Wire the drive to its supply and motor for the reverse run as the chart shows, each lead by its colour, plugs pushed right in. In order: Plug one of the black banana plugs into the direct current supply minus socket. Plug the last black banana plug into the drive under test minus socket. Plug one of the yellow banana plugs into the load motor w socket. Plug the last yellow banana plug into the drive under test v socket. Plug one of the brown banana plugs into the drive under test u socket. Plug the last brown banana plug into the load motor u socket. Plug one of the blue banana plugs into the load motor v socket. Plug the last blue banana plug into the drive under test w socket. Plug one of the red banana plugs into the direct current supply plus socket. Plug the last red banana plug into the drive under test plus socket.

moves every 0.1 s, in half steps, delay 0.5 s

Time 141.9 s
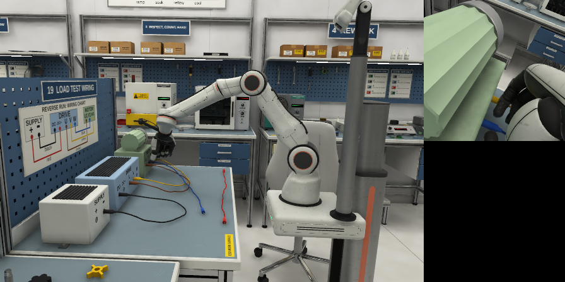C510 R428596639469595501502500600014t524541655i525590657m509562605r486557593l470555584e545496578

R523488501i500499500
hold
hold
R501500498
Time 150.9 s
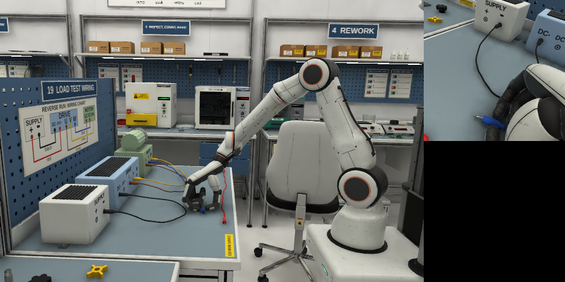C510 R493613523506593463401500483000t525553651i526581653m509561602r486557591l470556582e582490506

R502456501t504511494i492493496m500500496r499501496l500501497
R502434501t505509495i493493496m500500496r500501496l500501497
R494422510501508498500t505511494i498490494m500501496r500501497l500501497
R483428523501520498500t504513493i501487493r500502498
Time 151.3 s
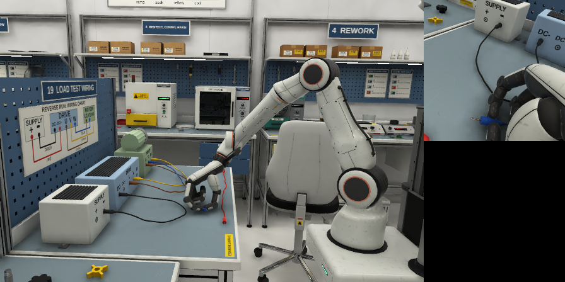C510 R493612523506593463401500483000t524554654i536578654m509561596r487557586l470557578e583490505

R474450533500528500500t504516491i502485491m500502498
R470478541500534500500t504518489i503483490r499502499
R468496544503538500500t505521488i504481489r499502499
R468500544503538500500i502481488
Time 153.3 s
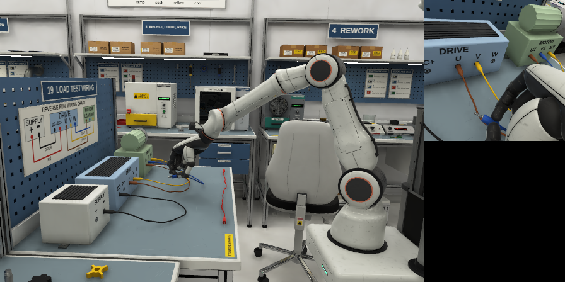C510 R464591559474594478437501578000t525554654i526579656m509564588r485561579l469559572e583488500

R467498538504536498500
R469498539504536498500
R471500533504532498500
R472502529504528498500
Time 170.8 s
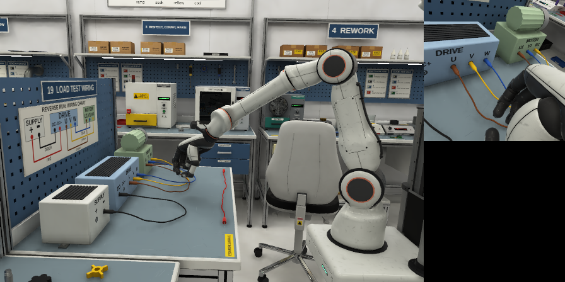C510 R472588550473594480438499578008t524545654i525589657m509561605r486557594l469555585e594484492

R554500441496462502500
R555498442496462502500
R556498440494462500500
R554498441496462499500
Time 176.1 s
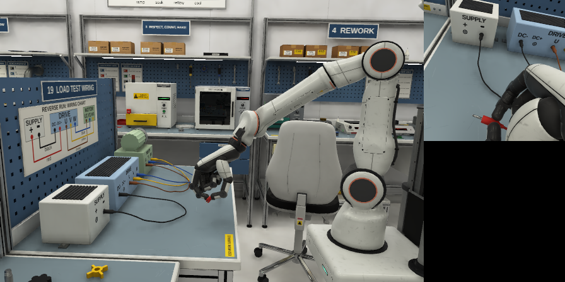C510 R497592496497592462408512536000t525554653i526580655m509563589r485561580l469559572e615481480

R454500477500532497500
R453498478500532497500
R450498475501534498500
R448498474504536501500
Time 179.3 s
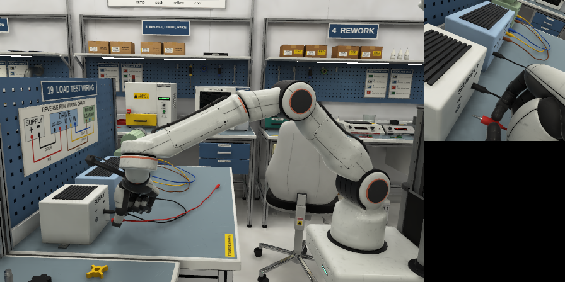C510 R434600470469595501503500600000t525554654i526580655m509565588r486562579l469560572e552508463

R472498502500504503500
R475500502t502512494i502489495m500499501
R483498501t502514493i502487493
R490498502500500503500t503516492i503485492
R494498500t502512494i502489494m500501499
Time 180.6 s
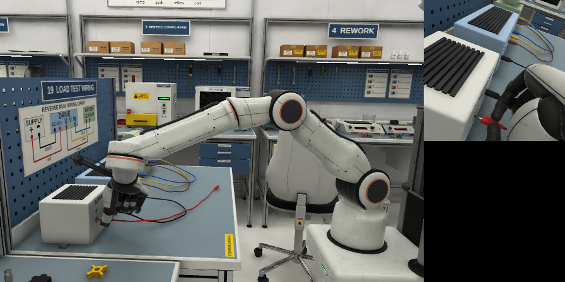C510 R426600471467594502505500600000t525554654i527580656m509565588r486562579l469560572e547514462

R490498499t503521488i502479487
R490494497i498478485
R494496500t506522488i502477485
R494498500i503477486
hold
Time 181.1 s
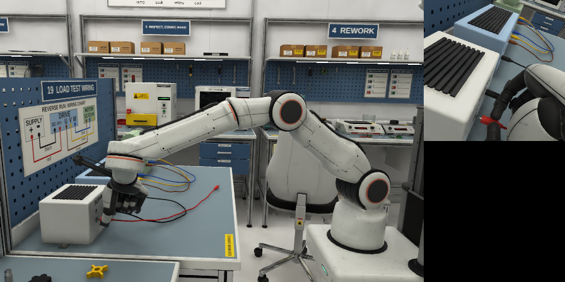C510 R425600471467594502505500600000t526555653i532581657m509565589r486562579l469560572e546515462

R497498500
R494498500
R493498499
R492498501
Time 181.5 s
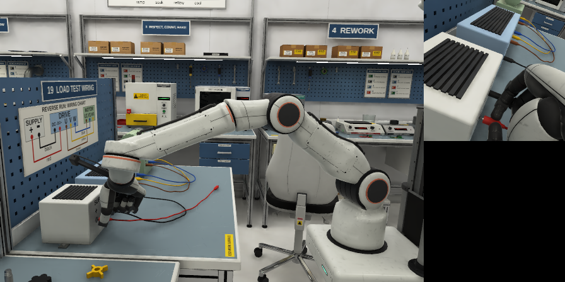C510 R423600470467594502505500600000t523555653i527580656m509565589r486562579l469560572e545516462

hold
R492496501
R490496499
R489498501
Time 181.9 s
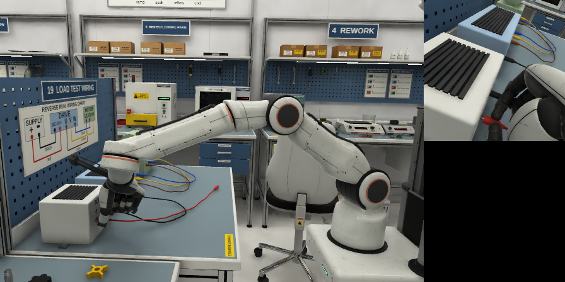C510 R423600470467594502505500600000t523555653i526580656m509565589r486562579l469560572e544517462

R489498501
R492496501
R492496501
hold
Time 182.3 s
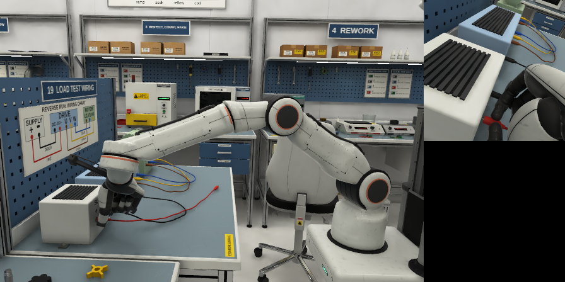C510 R422600470467594502505500600000t522555653i526580656m509565589r486562579l469560572e544518462

Rt505521488
hold
hold
R497496500
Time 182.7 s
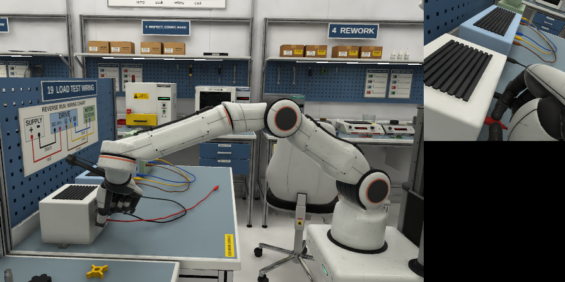C510 R421600470467594502505500600000t522555653i526580656m509565589r486562579l469560572e543519462

R502496501
R503496500
R504496501
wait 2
R500498500
hold
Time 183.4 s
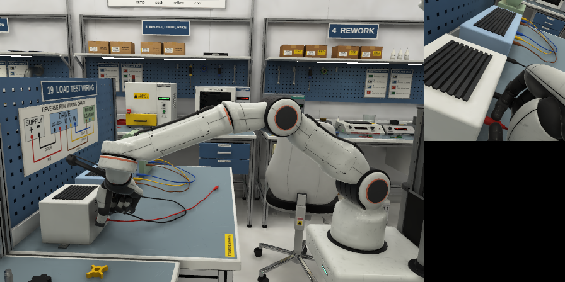C510 R421600470466594502505500600000t522555653i527580656m509565589r486562579l469560572e544518462

hold
R499498502t504517491i503483490
Rt501506497i501494497
Rt500499500i499500500
Rt500498500i499501500
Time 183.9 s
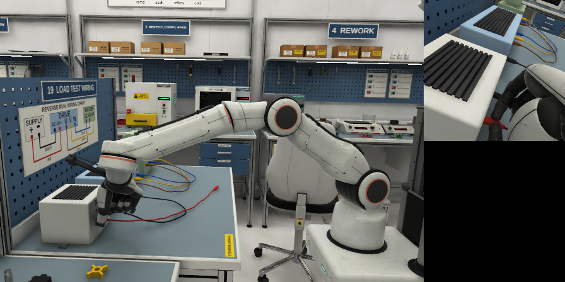C510 R422600470467594502505500600000t523555654i527580657m509565589r486562579l469560572e544518462

R500498500t500498500i499502500
Rt500497500i500502500
Rt500494500i499506499m500499503r500499502l500499502
Rt501493501i498507500m500498509l501496504
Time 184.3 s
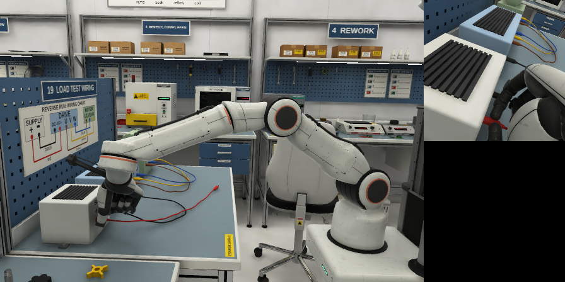C510 R422600471467594502505500600000t522555654i527580657m509565589r486562579l469560572e544518462

Rt502495501i499505500m500497510r500497508l500498506
Ri499501500m500498511r500498505l501497508
Rt501499500m500500508r500498509l501499507
Rm500500503r500499507l501500504
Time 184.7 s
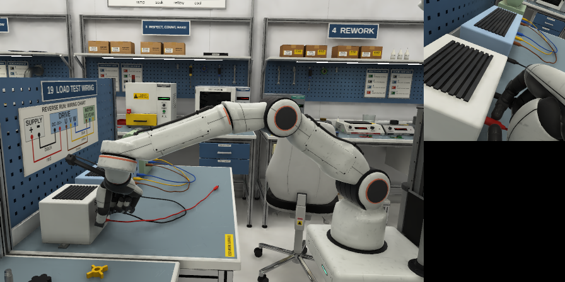C510 R421600470467594502505500600002t522551654i526584657m509564589r486561579l469560572e543518462

Rm500501503r500499506l501500502
Rl501500502
Rr500500502
Rr500500501l500500502
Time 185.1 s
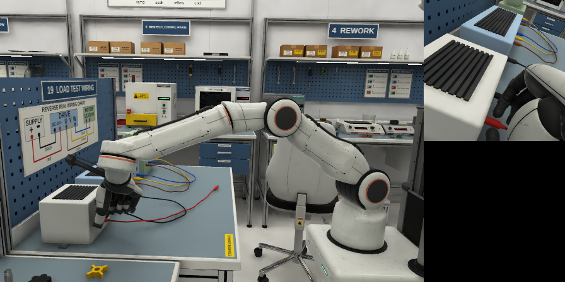C510 R421600470467594502505500600008t524546655i525589657m509561602r486558587l469556581e543518462

hold
R503498503
hold
R503496503
hold
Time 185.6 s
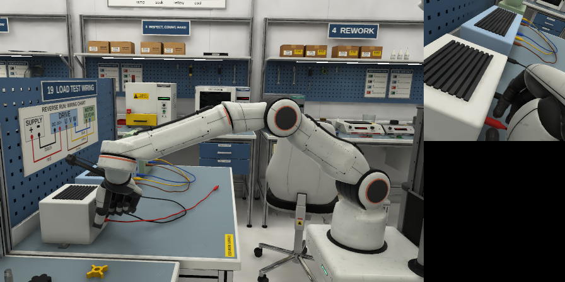C510 R421600470467594502505500600008t524546654i525588657m509562605r486557594l469556584e543518462

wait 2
R516476500
R533452502
R561442505500504500500
R583452513498508499500
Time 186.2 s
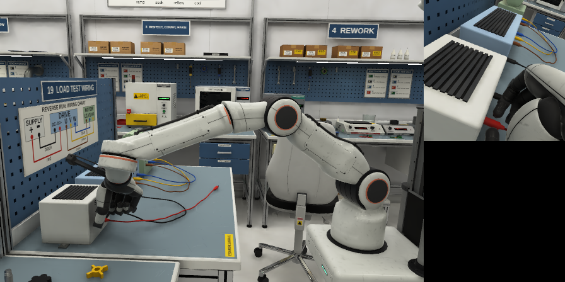C510 R422599471467594502505500600008t524546654i525588657m509562605r486557594l469556585e544518462

R582468533500518500500
R567486557500532500500
R552498568501538498500
R548500570501540498500
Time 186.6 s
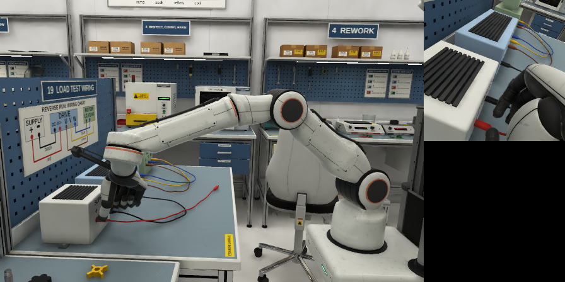C510 R429592471467594502506500600008t524546654i525588657m509562605r486557594l469556585e550510463

R548500570501540498500
R547502572501540498500
R544500572501540498500
R544500572501540498500
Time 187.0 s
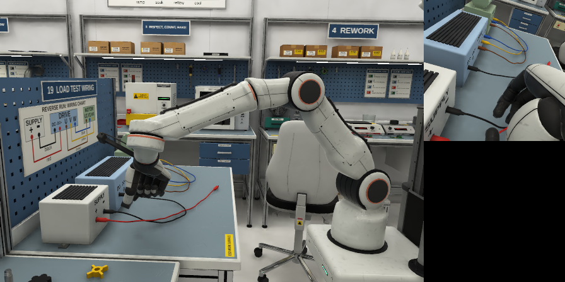C510 R443587481466594508525500597008t524546654i525588657m509562605r486557594l469556585e558501467

R545502573501540498500
R545502570500540500500
R545502570501540498500
R544502572501540498500
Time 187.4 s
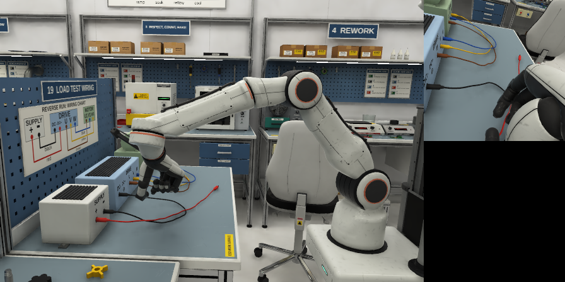C510 R454588497470594518552500585008t524546654i525588657m509562605r486557594l469556585e558501471

R542502571503540500500
R544502572503540500500
R544500572501540498500
R542500573501540498500
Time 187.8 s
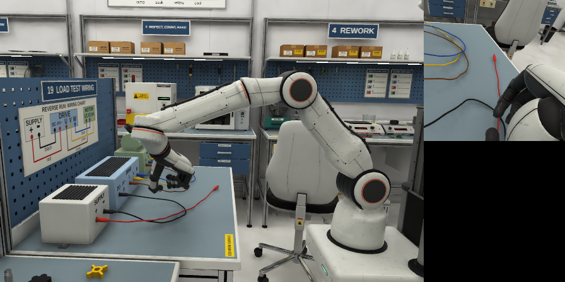C510 R464588512476594526574501567008t524546654i525588657m509562605r486557594l469556585e557501477

R544502572501540498500
R544502572503538500500
R544502572503538500500
R542500571501538498500
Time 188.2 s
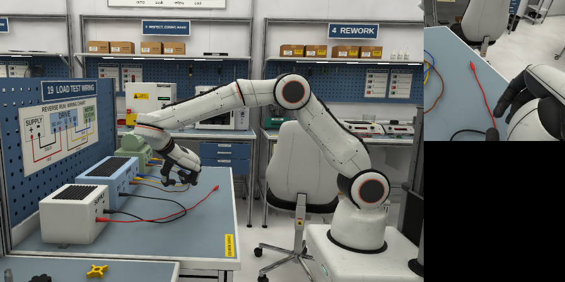C510 R473588528485593532591500542008t524546654i525588657m509562605r486557594l469556585e555503484

R542500571501538498500
R542500571503538500500
R542502568502538501500
R542502568500536500500
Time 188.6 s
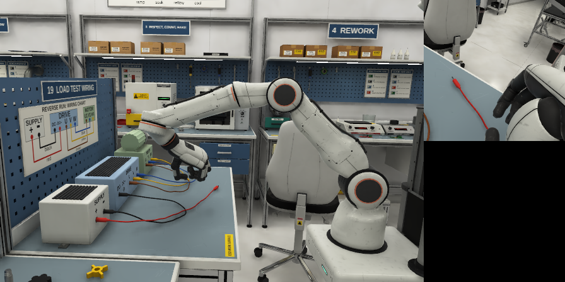C510 R483589544495593536599500513008t524546654i525588657m509562605r486557594l469556585e553506492

R537506561501532498500
R531512553503528500500
R524524539503522500500
R519534530501516498500
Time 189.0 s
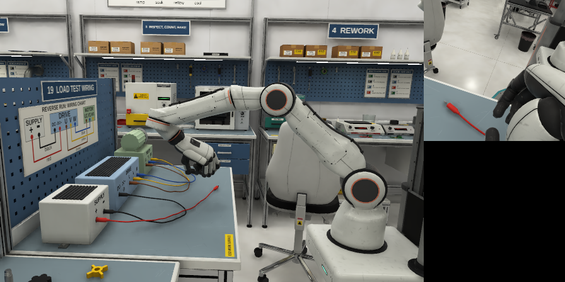C510 R493589560506593536599500484008t524546654i525588657m509562605r486557594l469556585e551510503

R513540519501508498500
R506536508502504501500
R504530501
R503524500
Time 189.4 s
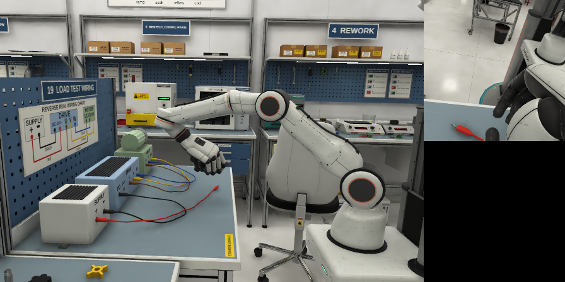C510 R500592571514593534593500463008t524546654i525588657m509562605r486557594l469556585e550516512

R501514498
hold
hold
hold
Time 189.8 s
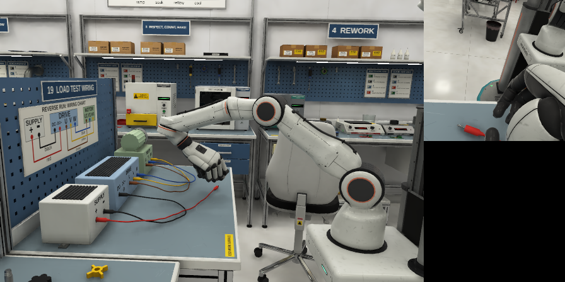C510 R502600574516593534591500458008t524546654i525588657m509562605r486557594l469556585e548520515

hold
hold
R503498497
hold
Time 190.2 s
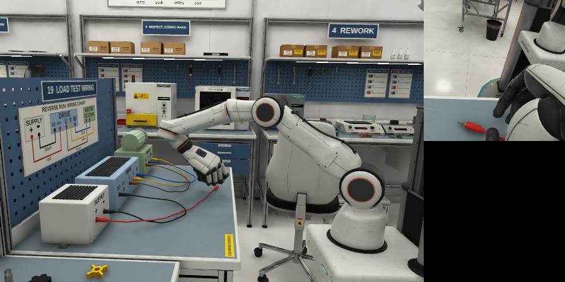C510 R502603574516593534591500458008t524546654i525588657m509562605r486557594l469556585e548520515

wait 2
R508514515500498500500
R514532530500494500500
R515540531500494500500
R512534523500496500500
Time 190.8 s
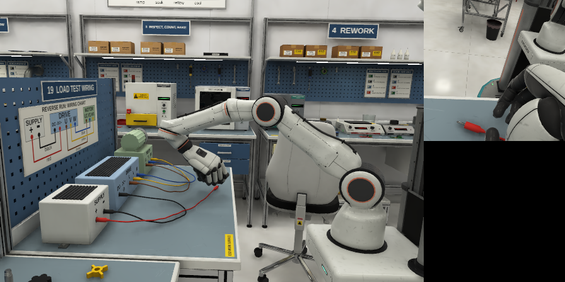C510 R502602574515593534591500459008t524546654i525588657m509562605r486557594l469556585e548520515

R510526513
R505518504500498500500
R501508498
Rt500499501
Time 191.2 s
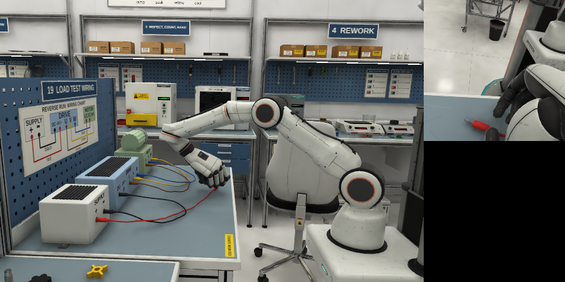C510 R504609579515593535592500461008t524546654i525588657m509562605r486557594l469556585e548522517

hold
hold
Rt499503501i500496501
hold
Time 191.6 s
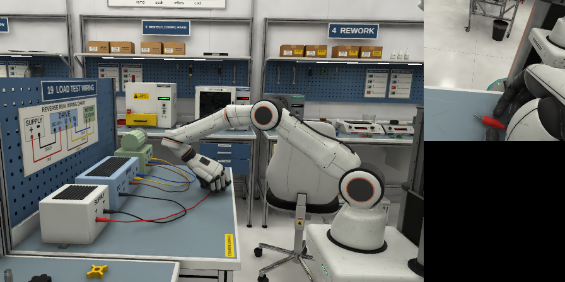C510 R505613581515593535593500462008t525546654i525588656m509562605r486557594l469556585e548523518

Rt499504501i500495501
R503504500500500500500t499503500i500495500
Rt499503500i500495500
Ri500495500
Rt499503500i500495500
Rt500502499i501496498
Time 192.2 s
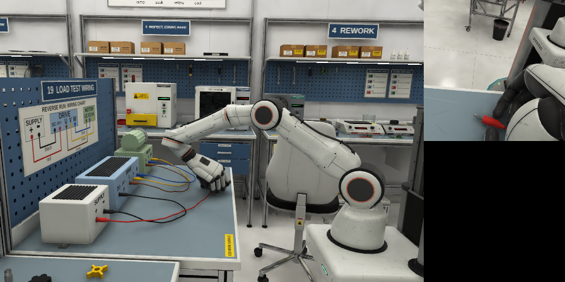C510 R504612581514593535593500462004t525548654i525585657m509562605r486557594l469556585e548523518

Rt501511494i502489493m500500497r500500496l501500497
Rt502520490i504481488m500500495l501501496
R504498498t502522489i504480487r500500496
R504488498t502522489i504480488m500500495r500500496l501501496
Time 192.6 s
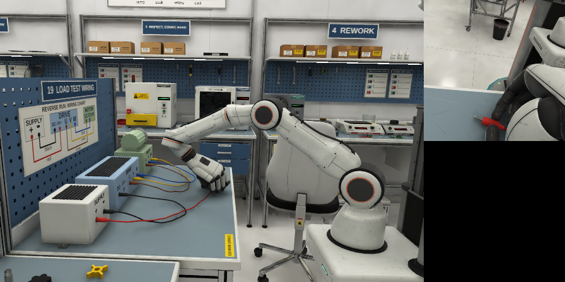C510 R504613581514593535593500462000t525550654i526580657m509562605r486557594l469556585e548523518

R501480498t503522489m500500496r500500496
R501472498t502518491i502483491m500500496r500501496l501501497
R501458498t502514493i502487493m500500496r500501496l500501497
R500434497t501510495i500490495m500500496r500501496l500501497
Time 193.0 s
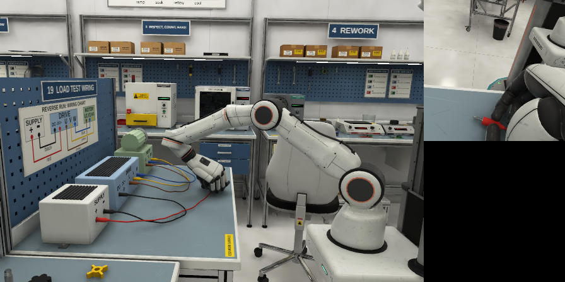C510 R504613581514593535593500463000t525552653i527578655m509562601r486557590l470556581e548523518

R494422492500492500500t502512494i499489494m500500496r499501496l500501497
R482428482500480500500t502514493i501487493m500500496r499501496l500501497
R470450474500470500500t502517491i503485491m500501496l500501497
R465476470498466499500t503519490i504483490r500502498
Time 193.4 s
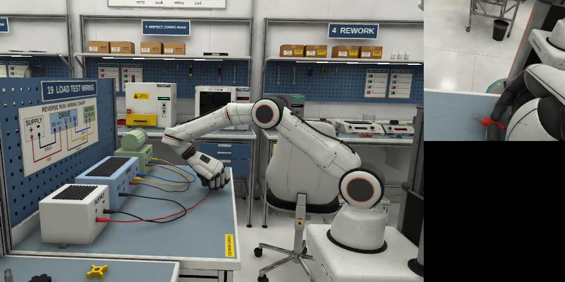C510 R505608581514593535593500463000t525553654i529578656m509562596r486558586l470558578e549521517

R465492467498464499500t503521488i504481488m500502499l500500499
R463498466500462500500t503522487i504480487r500502499
R462498467500462500500
R464496469500462500500t503522488
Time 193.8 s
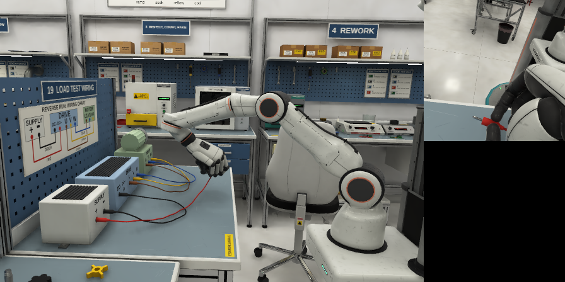C510 R501593579510593536596501473000t525553654i526578656m509562591r486559581l469559574e552514512

R465496470499462502500
R465496470497462500500
R464496469497462500500
R464498469499462502500
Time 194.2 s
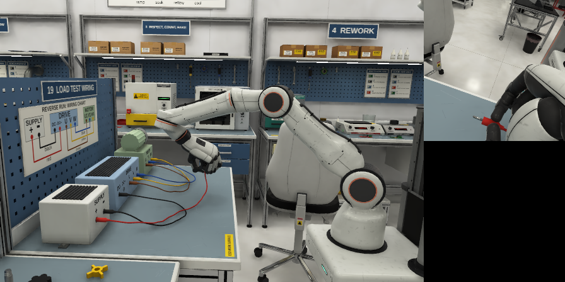C510 R492592572500593536600500501000t525553654i527578656m509564589r486561579l469559572e552510505

R464496472499464502500
R464496472497464500500
R464498472497462500500
R462498470500462500500
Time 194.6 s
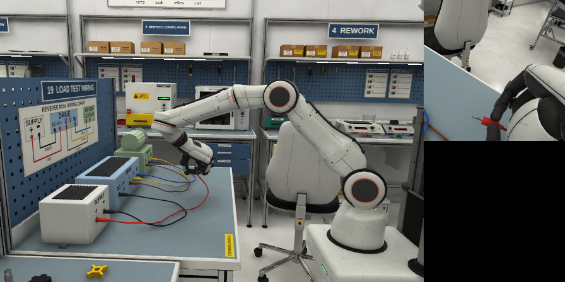C510 R483591565490594534595499530000t525553654i527578656m509564589r486561579l469559572e554506498

R462496470500462500500
R464496472499462502500
R462498473497462500500
R462498473497462500500
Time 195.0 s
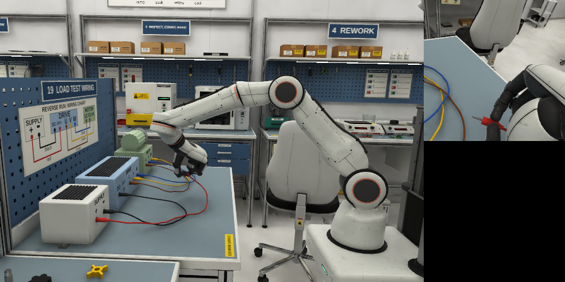C510 R474591558482594528583500555000t525553654i527578656m509564589r486561579l469559572e557502494

R464498472499462502500
R464496472500464500500
R462496473500464500500
R464498474497464500500t504522487
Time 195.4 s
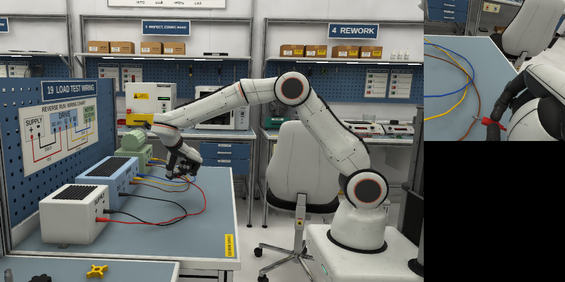C510 R465591551475594522564499577000t525553654i527578656m509564589r486561579l469559572e560499490

R467498477497468500500
R470498480499470502500
R470502482499474502500
R471506485499478502500
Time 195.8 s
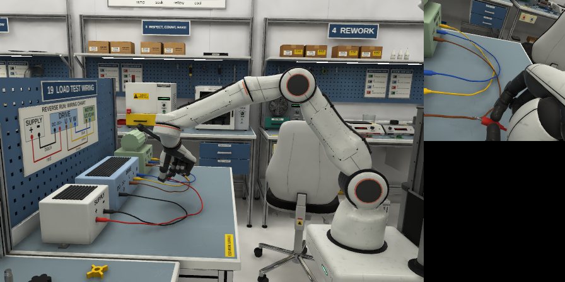C510 R455591545471595513539499592000t525553654i527578656m509564589r486561579l469559572e562498488

R468512488500482500500
R470518492500488500500
R471522497499492502500t504520488i503481488
R477520499500496503500t504521488
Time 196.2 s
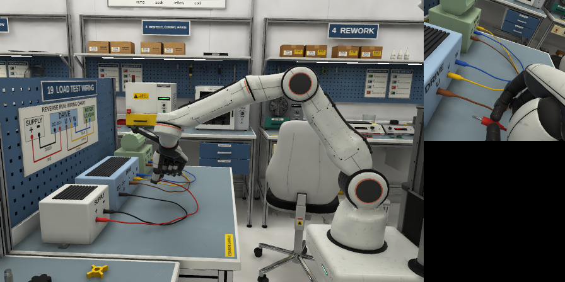C510 R448591539470595505516500599000t525553654i527578656m509564589r486561579l469559572e563497488

R482518500t504522487i503480487
R484514500t504521488i504482489m500500499
R492512501t503516491i503485492m500500498r499501498l500501499
R497502500t503512494i502489495m500501497l500501498
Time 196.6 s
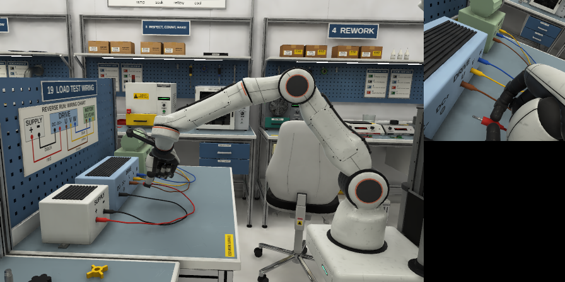C510 R440595537470595501504500600000t525553654i527578656m509564589r486561579l469559572e559500488

Rt502509495i501492496m500500499l500501499
Rr500501500l501500500
Rt502510495m500499502r500500501l501499501
hold
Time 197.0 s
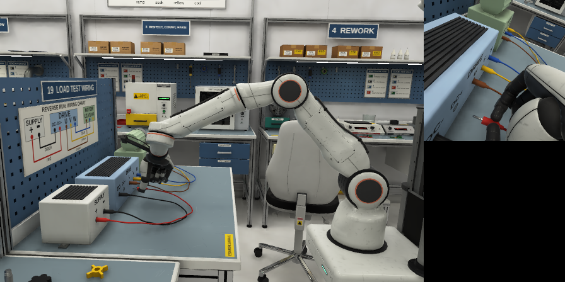C510 R436599537469595501503500600000t525553654i526578656m509564589r486561579l469559572e555503489

hold
R487500502
R475500505
R470500504
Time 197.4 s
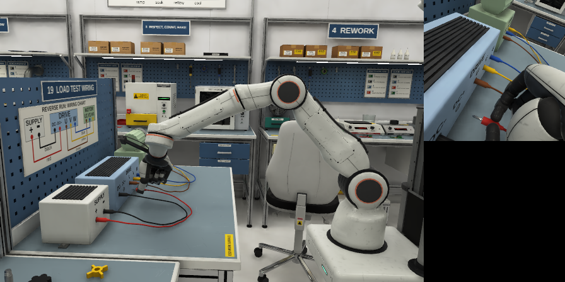C510 R436599537469595501503500600000t526552654i526578656m509564587r485562578l468560571e555503489

R472498505500498503500t502512494i502490495l501500501
R480498502t502515492i502488493
R489498501499500502500t503517491i503485492
R493496499i503486492
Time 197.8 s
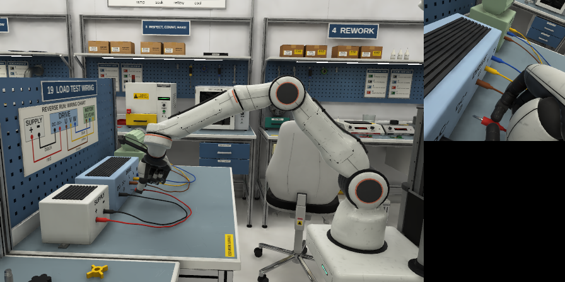C510 R433600537469595501503500600000t526553654i526578656m509564588r486561579l468560572e553505489

R494496500t503512494i502490495m500500499l500500499
Rt503515492i502487493
Rt504517491i503485492m500501500l501500500
Rt504519489i503483490m500500501
